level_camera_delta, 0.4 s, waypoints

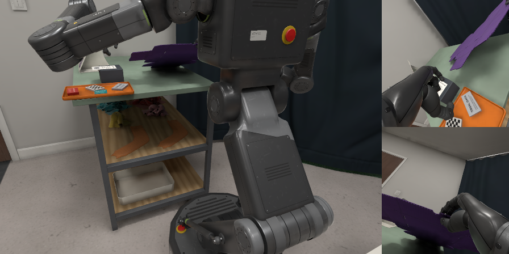R 36 128 1152, -69 31 65, -9 -93 35, 0, tips 14 40 124, 25 52 125, 6 52 125, -10 43 56, -22 42 51. L -340 149 1037, 4 96 26, -13 26 -96, 40, tips 15 -9 116, 15 -84 117, 6 -43 74, -10 -40 66, -21 -39 60. Base. Camera 1148, 1 44 90, 100 -2 0

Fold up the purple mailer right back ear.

R510577474502500501500t502530485i497489495m499481488r500500500l501499501 L500500500500500500501t500500500i500501500m500500499r500500500l500500500 B500500500
